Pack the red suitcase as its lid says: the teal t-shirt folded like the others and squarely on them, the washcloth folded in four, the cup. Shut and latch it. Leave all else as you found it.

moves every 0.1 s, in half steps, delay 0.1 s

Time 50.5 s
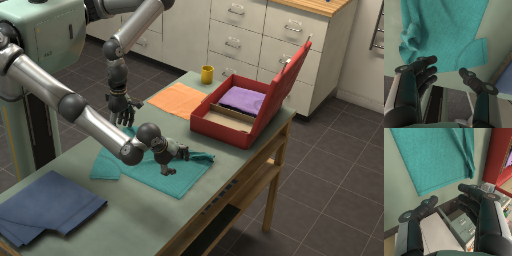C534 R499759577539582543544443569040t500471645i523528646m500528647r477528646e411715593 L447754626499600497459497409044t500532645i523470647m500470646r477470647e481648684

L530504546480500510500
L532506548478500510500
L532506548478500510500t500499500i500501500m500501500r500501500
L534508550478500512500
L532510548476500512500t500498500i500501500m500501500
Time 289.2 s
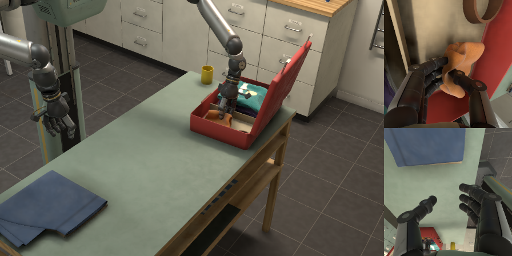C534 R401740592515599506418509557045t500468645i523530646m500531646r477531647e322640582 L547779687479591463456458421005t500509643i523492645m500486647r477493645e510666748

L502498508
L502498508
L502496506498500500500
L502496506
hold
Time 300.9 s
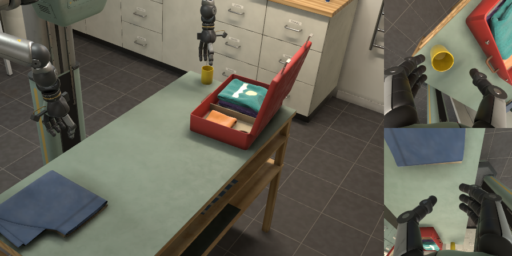C534 R401740592515599506418509557045t500468645i523530646m500531646r477531647e323639581 L532759777505596473519472406090t500554645i523447647m500447647r477448647e479642827

hold
hold
hold
L500498498
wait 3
L498502500
L498508500t500499500i500501500m500501500r500501500
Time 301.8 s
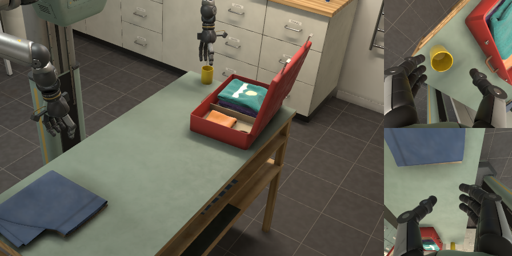C534 R401740592515599506418509557045t500468645i523530646m500531646r477531647e323639581 L532759776506596473519472406090t500554645i523447647m500447647r477448647e479642827

L498514502
L498518502t500498500
L498520500t500497500
L496520502t500494500i500503500m500503500r500502500
L498522502t500501500i500500499m500500499r500499500
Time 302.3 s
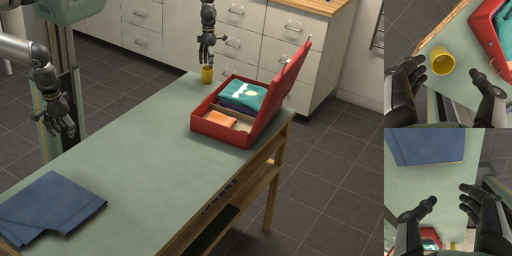C534 R401740592515599506418509557045t500468645i523530646m500531646r477531647e323639581 L533764776505596473519472406087t500552645i523448647m500448647r477448647e482642825

L498522500t500497500i500502500m500502500r500502500
L498522500t500501500r500501500
L498522500t500499500i500502500m500502500r500501500
L498520500t500495500i500504500m500504500r500503500
L500518500t500499500i500502500m500502500
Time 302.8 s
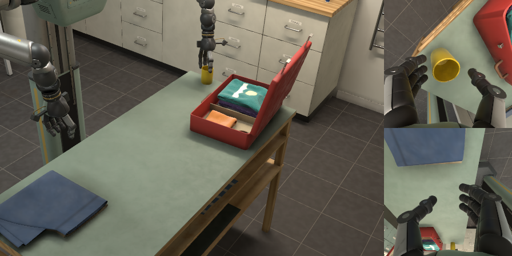C534 R401740592515599506418509557045t500468645i523530646m500531646r477531647e323639581 L532770776505596473519472406083t500551645i523450646m500450647r477449647e485644822

L498514502t500498500i500502500m500502500r500501500
L498510502t500502500i500500501m500500501r500501500
L498504502t500501500i500500501m500500501
Li500499500m500499500
Lm500500499
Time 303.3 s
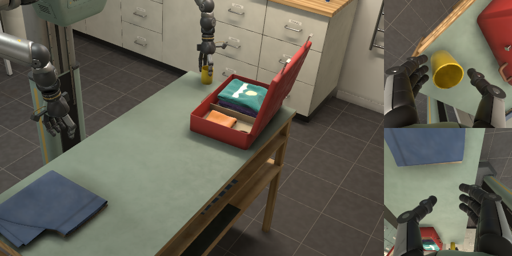C534 R401740592515599506418509557045t500468645i523530646m500531646r477531647e323639581 L533773776505596473519472406080t500550645i523452647m500452647r477452647e488645820

L498500500t500499500i500501500r500501500
Lt500499500i500499500r500499500
L498498500t500496500i500502500m500502500r500502500
Lt500499500i500501500r500501500
Li500500499
Lt500495500i500503500m500504500r500503500
Lt500501500i500501500m500502500r500501500
Lt500499500i500502500r500501500
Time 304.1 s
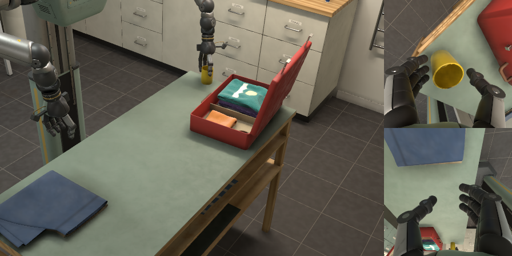C534 R401740592515599506418509557045t500468645i523530646m500531646r477531647e323639581 L533774776506596473519472406073t500546645i523455646m500456646r477454647e488645820

Lt500495500i500504500m500503500r500503500
Lt500499500i500503500
Li500501500m500501500r500501500
Lt500494500i500504500m500504500r500504500
Lt500497500i500503500m500502500r500503500
Lt500499500i500501500m500501500r500501500
Lt500495500i500503500m500504500r500503500
Lt500499500i500501500m500501500r500500499
Lt500495500i500503500m500502500r500502500
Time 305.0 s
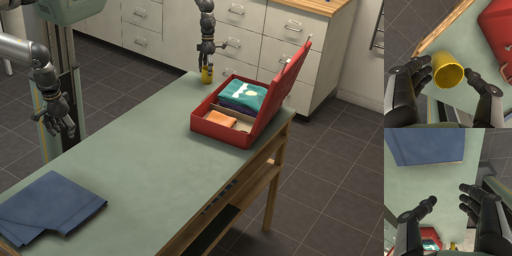C534 R401740592515599506418509557045t500468645i523530646m500531646r477531647e323639581 L533774776506596473519472406062t500540645i523460647m500461646r477459647e488645820

Lt500499500i500501500m500501500
hold
Lt500494499i500503500m500504500r500504500
Lt500499500i500501500m500501500r500501500
Lt500498500
Lt500495500i500502500m500503500r500502500
Lt500490498i500505499m500506499r500505499
Lt500487497i500506499m500508499r500506499
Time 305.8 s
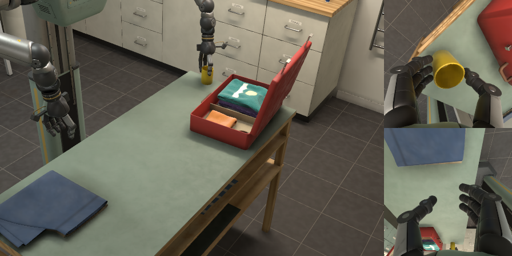C534 R401740592515599506418509557045t500468645i523530646m500531646r477531647e323639581 L533773776506596473519472406058t500537645i523463647m500461646r477462647e488645820

hold
Lt500488498i500506500m500513499r500506500
Lm500515499
Li500505500m500516499r500505500
Lt500488498
Lm500515498
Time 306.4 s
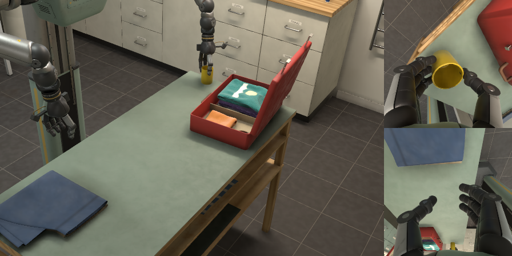C534 R401740592515599506418509557045t500468645i523530646m500531646r477531647e323639581 L533773776505596473519472406055t500534644i523469646m500461647r477469646e488645820

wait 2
L498486500
L498470500
L500462498
L500458496
L498458496
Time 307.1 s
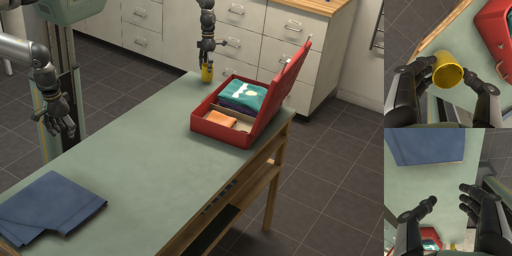C534 R401740592515599506418509557045t500468645i523530646m500531646r477531647e323639581 L533767776506596473519472406054t500533644i523470646m500461647r477469646e484643824

L500456494
L502456492
L502458492
L500460490
L500462488
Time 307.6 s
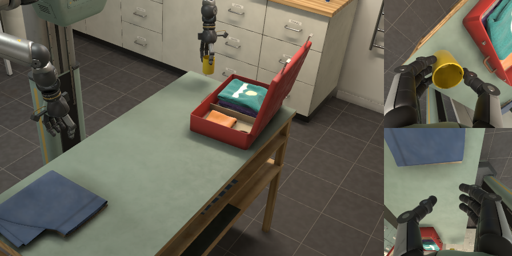C534 R401740592515599506418509557045t500468645i523530646m500531646r477531647e323639581 L533757775506596473519472406054t500533644i523470646m500461647r477469646e480641827

L502468484
L504474482
L506478472
L508478460
L510478446
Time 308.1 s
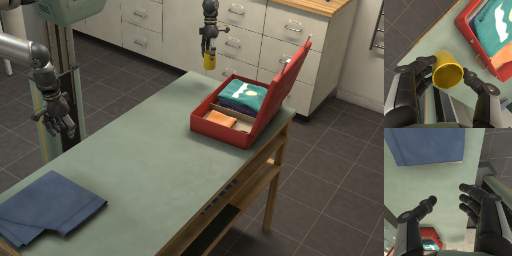C534 R401740592515599506418509557045t500468645i523530646m500531646r477531647e323639581 L534749770506596473519472406054t500533644i523470646m500461647r477469646e479641827

L512480434
L514482424
L518482418
L519482410
L519484406
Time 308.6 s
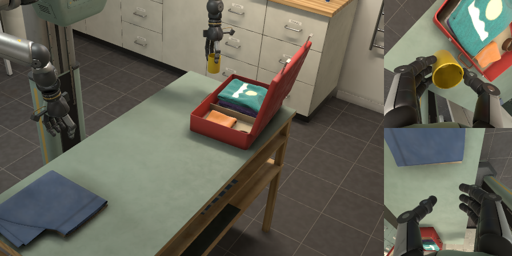C534 R401740592515599506418509557045t500468645i523530646m500531646r477531647e323639581 L539744751505596473519472406054t500533644i523470646m500461647r477469646e489641819

L521486404
L521490404
L519492406
L519494410
L520496414
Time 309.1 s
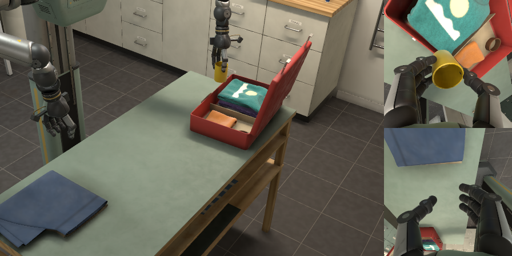C534 R401740592515599506418509557045t500468645i523530646m500531646r477531647e323639581 L546741722505596473519472406054t500533644i523470646m500461647r477469646e506642797

L522498414
L521500410
L523502406e529502404
L525504406
L525504406
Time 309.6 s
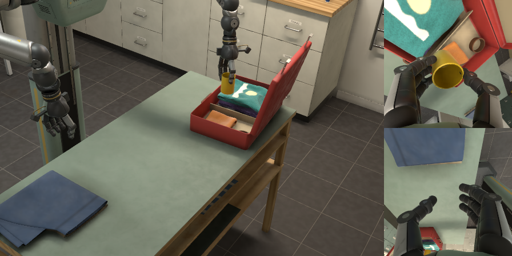C534 R401740592515599506418509557045t500468645i523530646m500531646r477531647e323639582 L553742698505596473519472406054t500533644i523470646m500461647r477469646e514643773

L521506410
L522506416
L522506422
L520508430
L516508440
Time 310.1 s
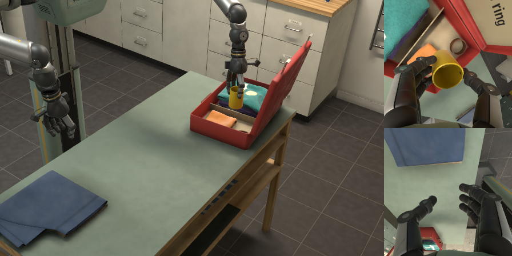C534 R401740592515599506418509557045t500468645i523530646m500531646r477531647e323639582 L559744676505596473519472406054t500533644i523470646m500461647r477469646e515646752

L514508450500500498500
L512508460
L508510470
L506514478
L506516484
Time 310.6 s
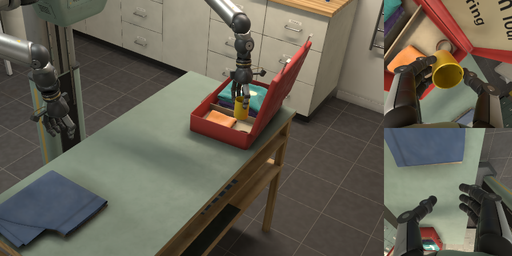C534 R401740592515599506418509557045t500468645i523530646m500531646r477531647e322639582 L563747661505596473519472406054t500533644i523470646m500461647r477469646e511651731

L504518484
L502520486
L502522490
L502522492
L500522496
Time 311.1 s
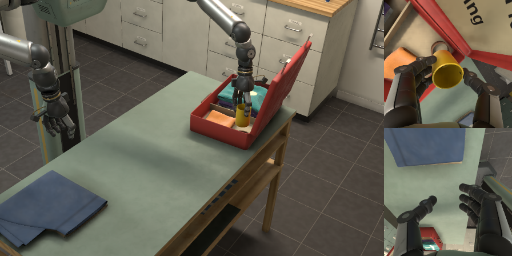C534 R401740592515599506418509557045t500468645i523530646m500531646r477531647e322639582 L565753657505596473519472406054t500533644i523470646m500461647r477469646e507655722

L498522500
L500518502
L498516500
L496508502t500489499i500503499r500504499
hold
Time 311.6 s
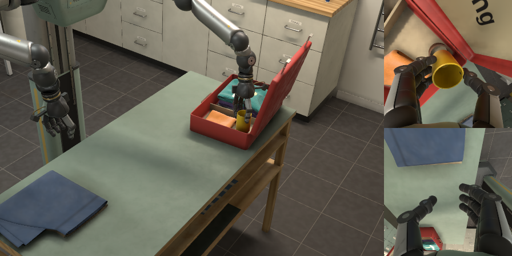C534 R401740592515599506418509557045t500468645i523530646m500531646r477531647e322639582 L565759656505596473519472406054t500533644i523470646m500461647r477469646e501661714

hold
hold
hold
hold
R498502502
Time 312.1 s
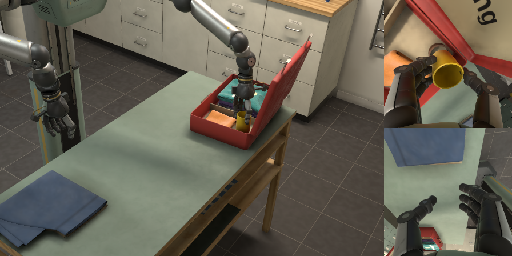C534 R401740592515599506418509557045t500468645i523530646m500531646r477531647e322639582 L565760656505596473519472406055t500534645i523470646m500462647r477469646e500662713

R498510502e504512498 Le508502506
R500516504e504522498 L496496506e514502514
R500522504e504528498 Le516506518
R500528504e506530498 Le516506516
R500532502e506534498 Le514510516
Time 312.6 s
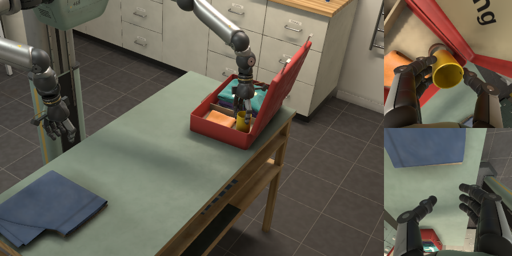C534 R401745592515599506418509557045t500468645i523530646m500531646r477531647e322645582 L565760656506596473519472406055t500534645i523470646m500462647r477469646e504662718

R498536502e506536498 L496494504e512512514
R500536502e506536498 Le510516512
R500536502e506536498 Le508516508
R500534502e506536498 Le506516506
R498534504e504536498 L498498504e506516504
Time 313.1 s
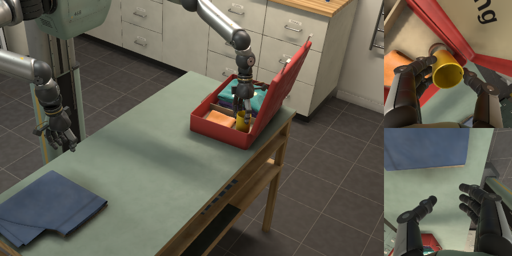C534 R401755592515599506418509557045t500468645i523530646m500531646r477531647e323653582 L565759656506596473519472406055t500534645i523470646m500462647r477469646e508665723

R498530502e504536498 Le504516502
R498524502e504530498 Le502514498
R498516504e504520498 L498498504e500510496
R500510504e506510498 Le498508494
hold
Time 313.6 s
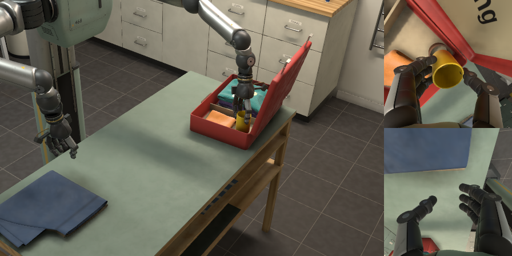C534 R401762592515599506418509557045t500468645i523530646m500531646r477531647e322662582 L565759656505596473519472406055t500534645i523470646m500462647r477469646e510668726

hold
hold
L498500504
L498502504
L498504504502500500500
L500508504
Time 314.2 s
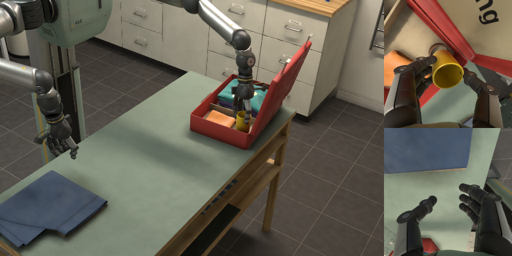C534 R401762592515599506418509557045t500468645i523530646m500531646r477531647e322662582 L565760656505596473519473406055t500534645i523470646m500462647r477469646e510668726

L500510502502500502500
L500512502504500502500
L500510502
L498508504502500500500
L498504506
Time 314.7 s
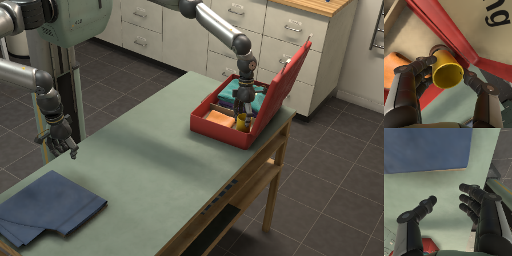C534 R401762592515599506418509557045t500468645i523530646m500531646r477531647e322662582 L566763656504597476519475405055t500534645i523470646m500462647r477469646e506670719

hold
L498498504
hold
hold
hold
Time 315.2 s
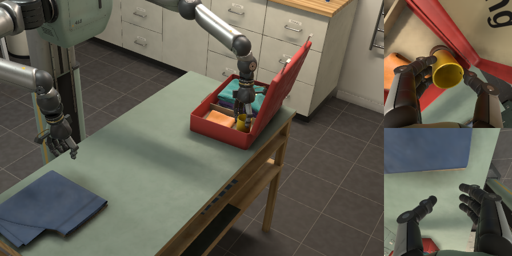C534 R401762592515599506418509557045t500468645i523530646m500531646r477531647e322662582 L566764656504597476519476405055t500534645i523470646m500462647r477469646e506671718

hold
L496498508
L494500510
hold
hold
hold
